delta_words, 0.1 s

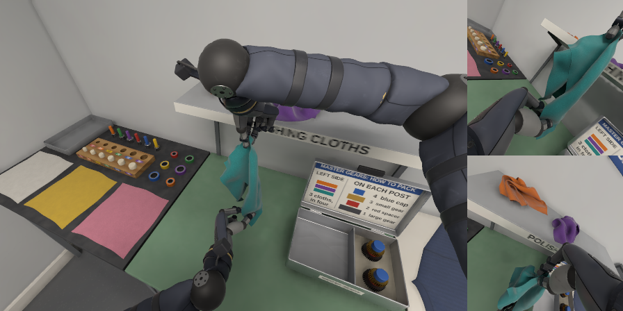R 35 298 377, 0 100 0, 56 0 83, 0, tips 13 35 126, 23 49 125, 8 51 127, -11 43 56, -22 42 51. L 44 513 314, 79 25 56, 58 0 -81, 0, tips 15 -38 125, 25 -48 125, 6 -49 126, -10 -43 56, -22 -42 51. Head 0 43. Camera 721, 0 68 73, 100 0 0

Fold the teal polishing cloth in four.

R right 0 close 1t505534485i497485494m496483490r500500500l501500501 Lt504468486i493515493m499514491r500500500l500500500
